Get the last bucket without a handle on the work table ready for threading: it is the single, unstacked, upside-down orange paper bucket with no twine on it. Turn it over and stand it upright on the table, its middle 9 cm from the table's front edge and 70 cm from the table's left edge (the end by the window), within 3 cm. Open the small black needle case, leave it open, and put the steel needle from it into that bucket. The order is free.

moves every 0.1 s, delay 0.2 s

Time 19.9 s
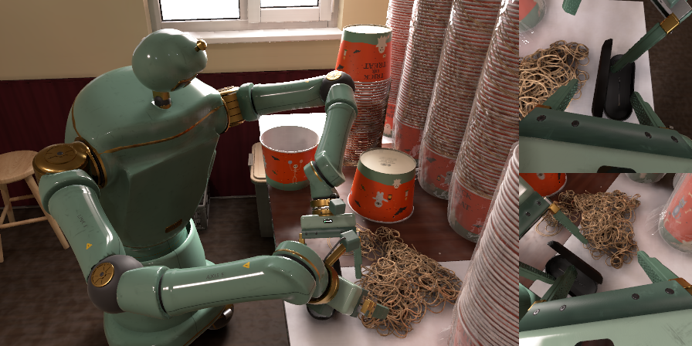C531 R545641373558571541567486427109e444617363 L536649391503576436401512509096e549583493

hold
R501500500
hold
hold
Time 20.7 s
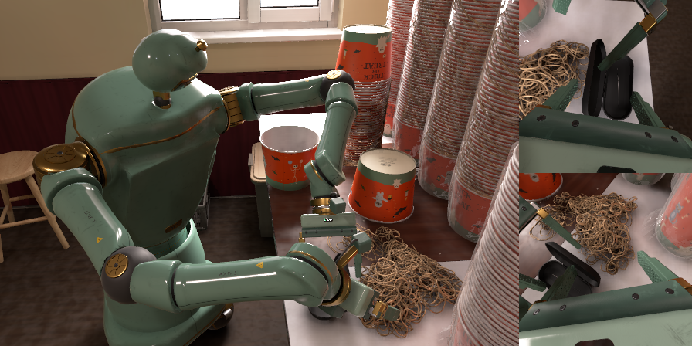C531 R546641373558571540567486427109e444616362 L536647392503576435401512509096e549581494

R471462499501503500500 L501477512
R462469494502506501500 L500478512
R454479490503508503500 L500477511
R450487489503509503500 L500476511500501499500
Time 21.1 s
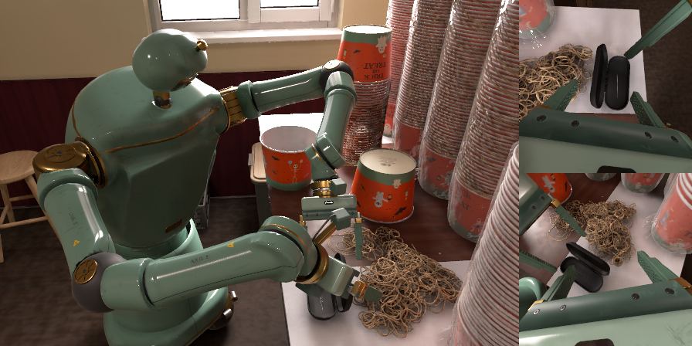C531 R534628372560571538563487424109e433613355 L536638397503576435401512509096e549577500

R448492488503509503500 L501475510501502499500
R448493488503509504500 L502474509502503499500e495486511
R448494488503510504500 L503473507503503499500
R448494488503510504500 L504472506503504499500
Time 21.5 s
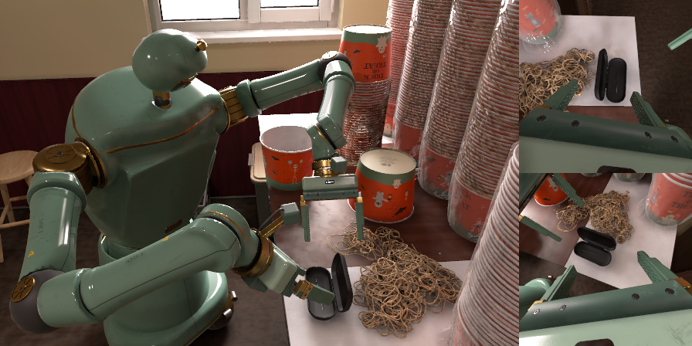C531 R513624367562572532553492415109e413614347 L537628401503577436402513512096e548572506

R448494488503510504500 L504471504504506498500
R450494489502509503500 L505472502504508497500
R458495491502507503500 L504477501504507498500
R469496493502505502500 L503483501503505499500
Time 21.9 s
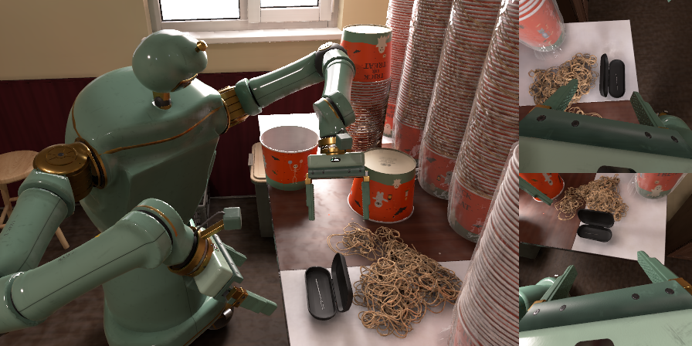C531 R492621363563574525540497408109e392613345 L539617402500580440403516520096e546568507

R484498496501503502500 L502491501502502499500
R494499499
hold
hold
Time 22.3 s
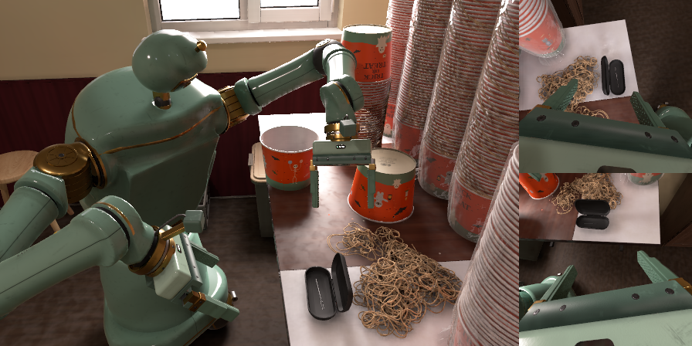C531 R483621361562575523535500406109e384612346 L540612403499582442405516525096e545566506

hold
R499497501 L500500500
R499495501e501500502 Le499497500
R499492501e501498503
R499490501500500499500e500494503 L499500501e498494500
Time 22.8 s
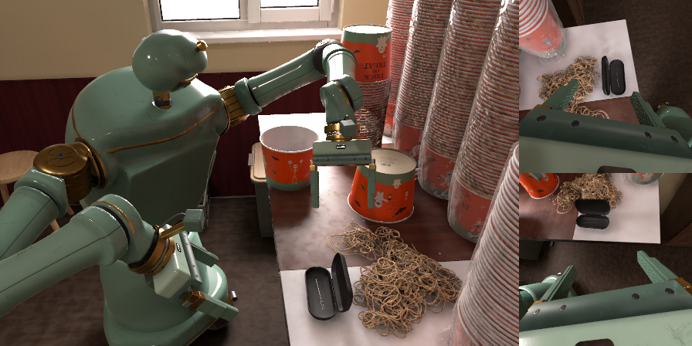C531 R483620361562575523535500406109e385612346 L540612402499582443405516525096e545566506

R500488500e500491503 Le498494499
R500486500e500488504 L500501500e498493499
R499483501e500485505 Le497491499
R499482501e500483505 Le497490499
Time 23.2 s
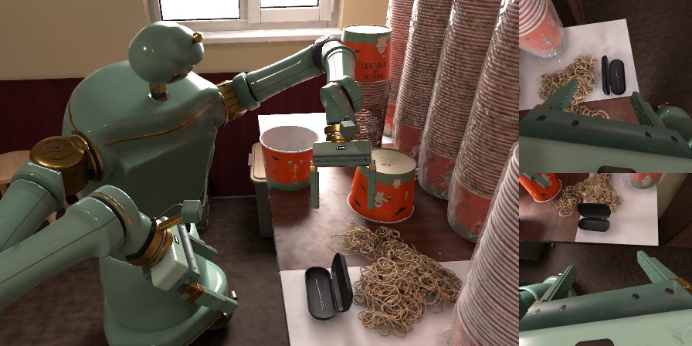C531 R483615361563574523535500406109e385608347 L540613402499582443405516525096e544563506

R500481501e500481505 Le496489499
R499480501e500480506 Le496489499
R499478500e499479506 Le496489499
R499477500e500478506 Le496489499
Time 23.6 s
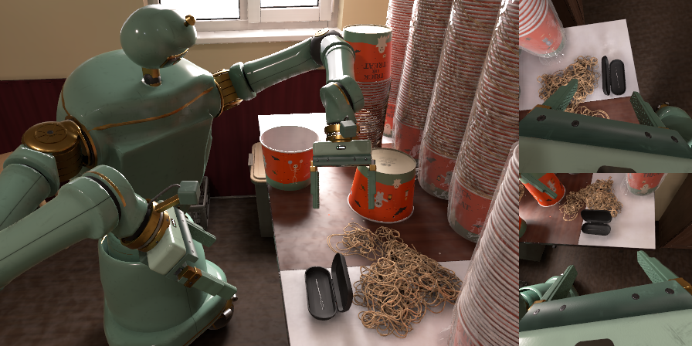C531 R483607361563574523535500406109e385600350 L540613402499582443405516525096e543558506

R500477500e500478506 Le496490498
R500477501e500477506 Le495489498
R499477501e500477506 Le495489498
R499477501e500478506 Le495490498
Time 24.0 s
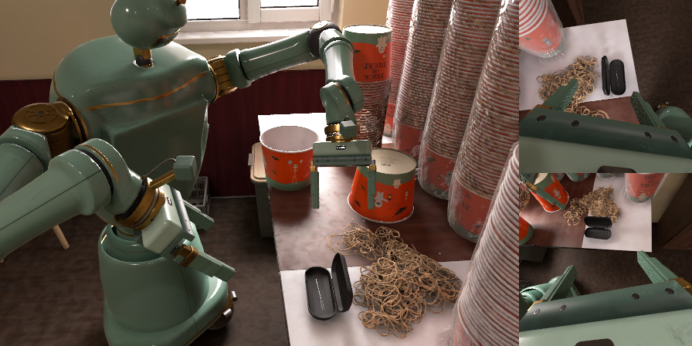C531 R483597361563574523535500406109e385591352 L540613402499582443405516525096e541554505

R500478500e500477506 Le495490498
R500479500e500477506 Le495490498
R500480500e499478506 L499499501e495490498
R499482500e499479506 Le495491498
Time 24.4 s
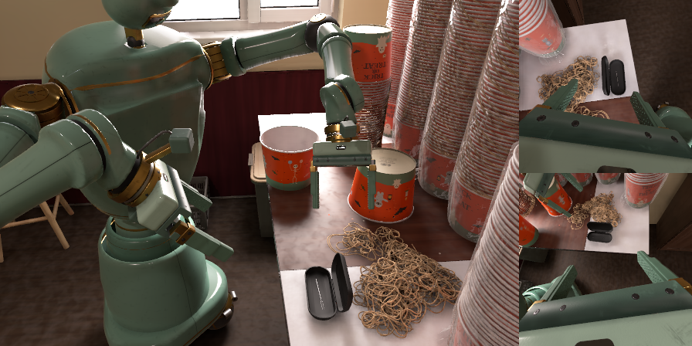C531 R483588361563574523535500406109e385581355 L540613402499582443405516525096e539550504

R499484500e499481506 Le495491498
R500486500e500484505 Le495493498
R500488501e501487504 L500498501e496494499
R500490500e501489502 Le497495499
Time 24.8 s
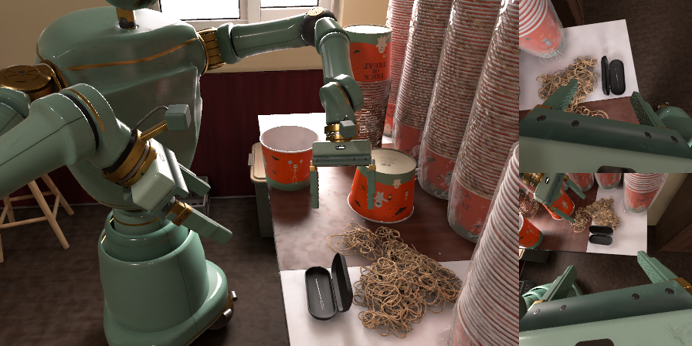C531 R483581361563574523535500406109e385573357 L540613402499582443405516525096e536546503

R500491500e501491501
R500494500e501494501 L499499500
R500497500500500500500
hold
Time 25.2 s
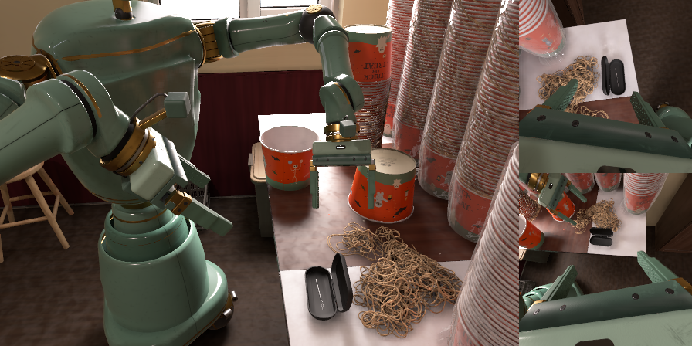C531 R484578361563574523535500406109e385570358 L540613402499582443405516525096e535545502

hold
hold
R499498501
hold
L501497508501502501500
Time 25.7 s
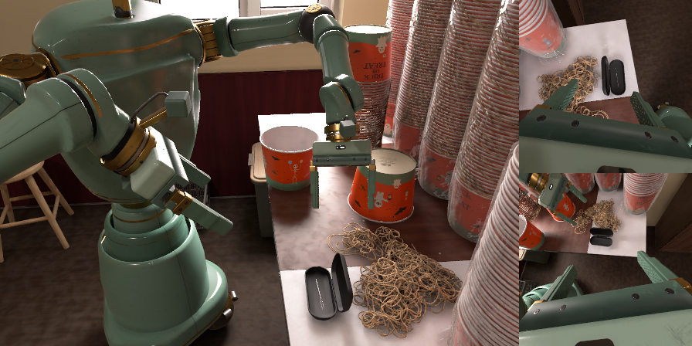C531 R484578361563574523535500406109e385570358 L540612402499582443405516525096e535545502

L505496519502505501500
L509495534504509502500
L513494546506513502500
L515494551507516502500
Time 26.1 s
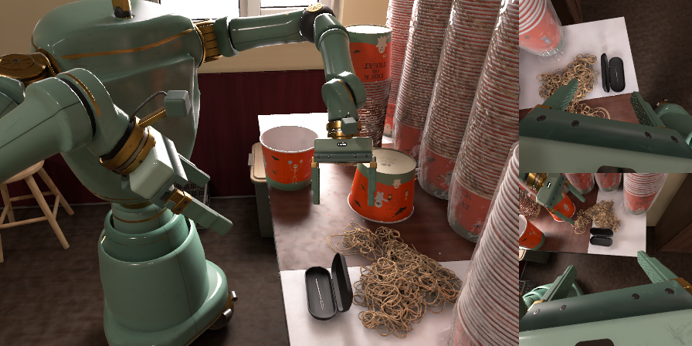C531 R483578361563574523535500406109e385570358 L542612408496583445406515530096e537545509

L515494550508517500500
L514495545509517498500
L513497539510516496500
L512499533510516495500
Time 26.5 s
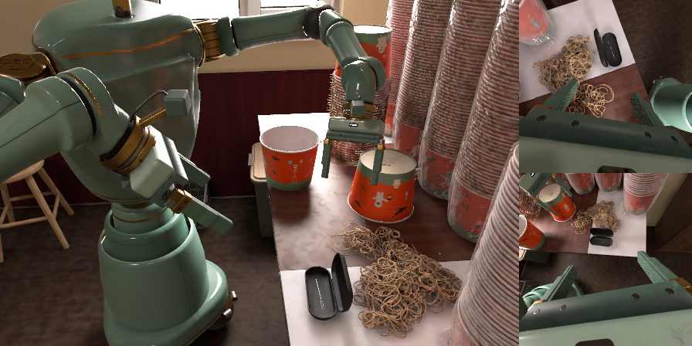C531 R484578361563574523535500406109e385570358 L548609428484588456415511551096e539544521

L512500530509516494500
L513500527509516492500
L512500526509516492500
L511500524509516492500
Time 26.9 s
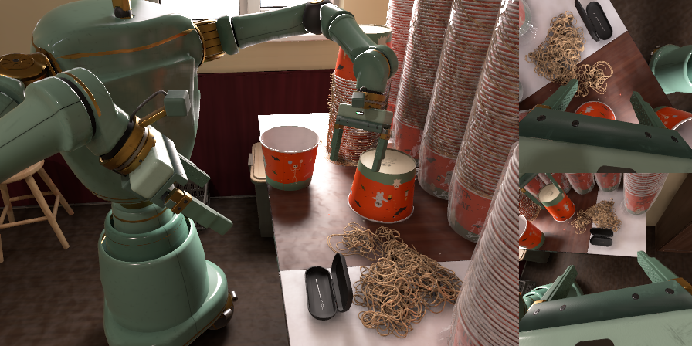C531 R484578361563574523535500406109e385570358 L554609441483594471429509570096e538542524

L512501523509515491500e497488499
L512500522509515491500e497490500
L512500522508515491500e499497503
L512500523508515492500e500498504
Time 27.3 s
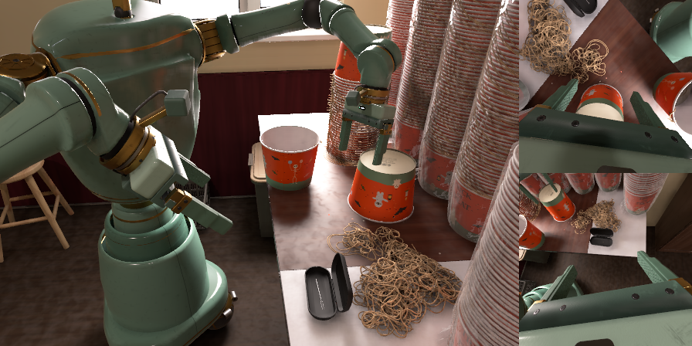C531 R484578361563574523535500406109e385570358 L559610451491599486448508585096e537538524

L512500523509515492500e499496505
L510500519508513492500e500498504
L508499514505510494500e501501505
L504499508503506497500
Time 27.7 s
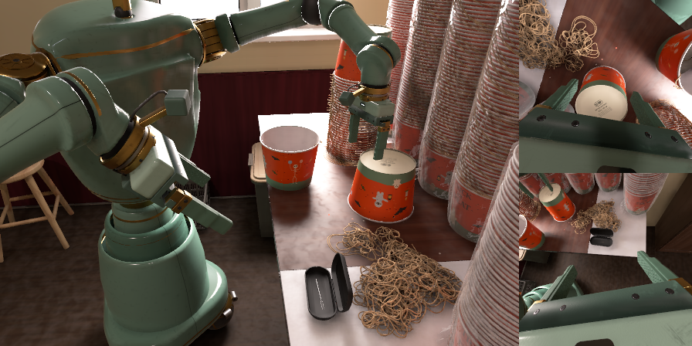C531 R484578361563574523535500406109e385569358 L565610460501600498469502595096e537537526

hold
hold
L500499500
hold
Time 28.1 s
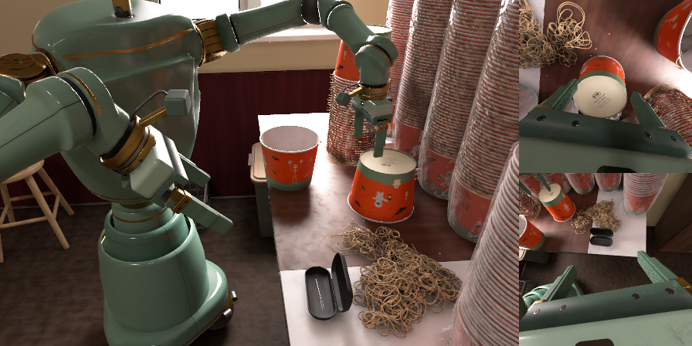C531 R484578361563574523535500406109e385570358 L566610463505600501476500597096e537537527

L500502501500500500460
L500508501500500500460
L500516501500500500460
L501523501500500499473
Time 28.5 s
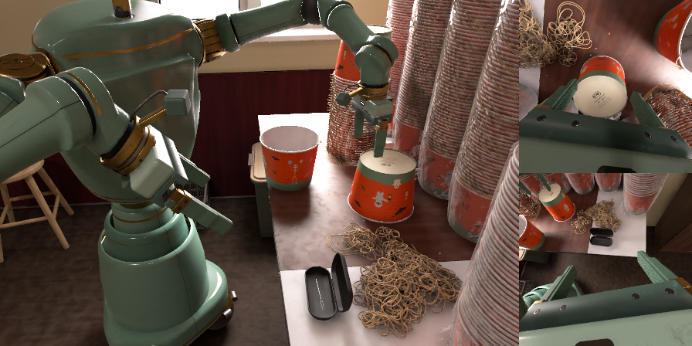C531 R483578361563574523535500406109e385570358 L566611463505600502476500597072e537538527

L501525501
L500520500
L498513500
L496507499500500498500
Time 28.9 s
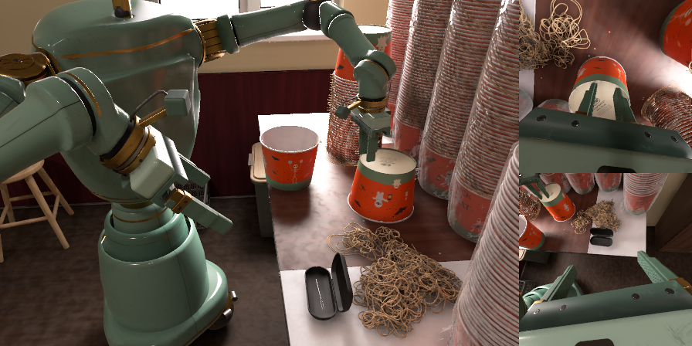C531 R484578361563574523535500406109e385570358 L567620463506600502476499597030e539543526

L493504499501500497500
L491503498501500496500
L489502498501500495500e500500501
L488501498502500495500e500501501
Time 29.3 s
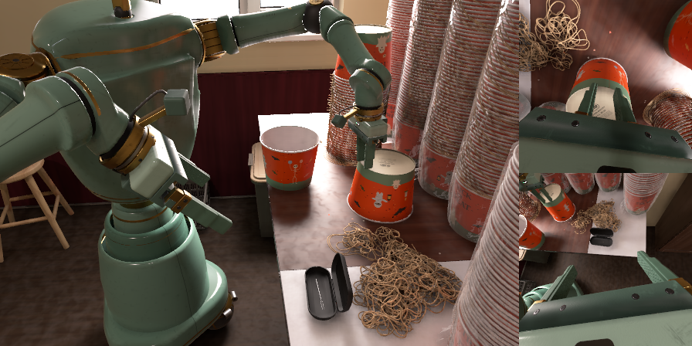C531 R483578361563574523535500406109e385570358 L565623463509600502476500597030e539543526

L487501498502500495500e500501500
L486501497502500495500e500500497
L485501497502500496500
L485501497501500497500
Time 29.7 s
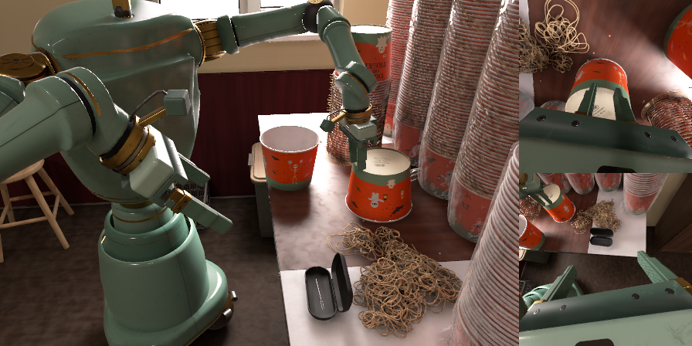C531 R483578361563574523535500406109e385569358 L560623461517599504476500597030e539543525

L484501496501500498500
L482501496501500498500
L482502496
L483502496500500499500
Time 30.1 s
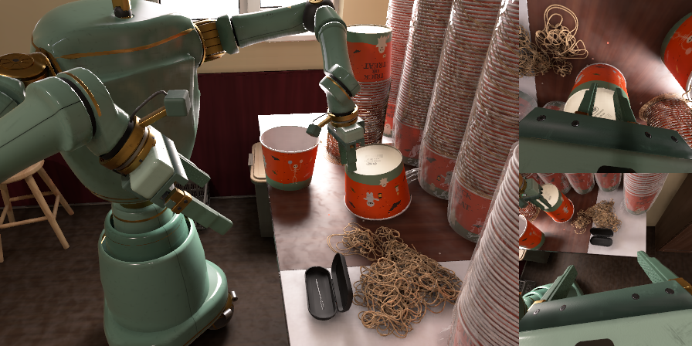C531 R483578361563574523535500406109e385569358 L554623460521598505476500597030e538542523

L484503496500500499500
L485504496501500499500
L485504497501500499500
L486505497500500499500
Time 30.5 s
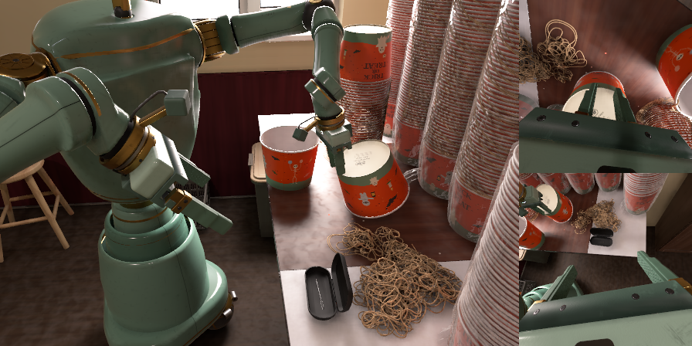C531 R483578361563574523535500406109e385569358 L547624458523597506476500597030e538542520

L487506497500500499500
L488507497500500499500
L488507497500500498500
L488508497500500498500
